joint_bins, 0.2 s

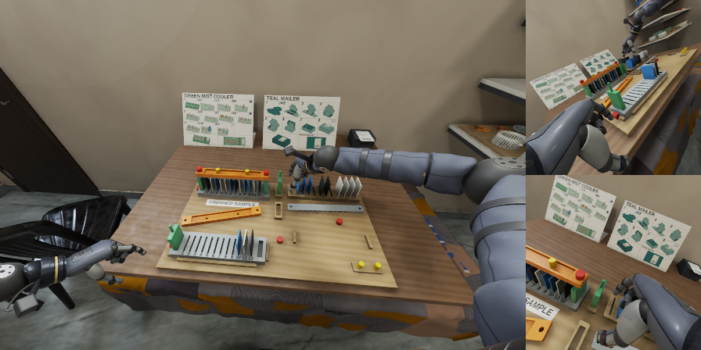R joints 88 50 -103 96 54 -47 84, 635 -214 946, 7 31 -95, 97 -25 -1, 47, tips 15 4 124, 15 88 125, 7 44 74, -10 40 66, -21 39 59. L joints 3 78 -28 101 137 -39 -66, 436 315 882, 2 -43 -90, -69 65 -32, 47, tips 15 -4 124, 15 -88 126, 6 -43 74, -10 -40 66, -22 -39 59. Torso joints 718. Base. Head -10 41. Camera 133 -15 1437, 74 -13 -66, -18 -98 0

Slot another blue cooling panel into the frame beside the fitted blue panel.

125 127 129 98 153 146 93 124 128 128 128 128 128 128 128 128 128 128 128 128 128 128 128 128 128 128 128 128 128 128 124 128 128 128 128 128 128 128 128 128 128 128 128 128 128 128 128 128 128 128 128 128
